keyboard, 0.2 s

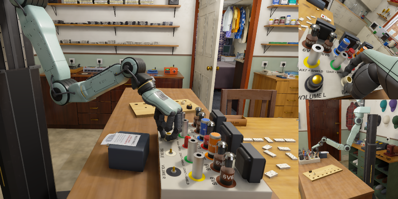R 72 314 633, 5 100 -3, 83 -6 -55, 9, tips 13 40 147, 31 70 149, 1 66 147, -14 52 67. Base. Camera 388, 0 29 96, 100 -1 0

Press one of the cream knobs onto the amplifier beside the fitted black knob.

> r8 s1 x9 middle 0 1 1
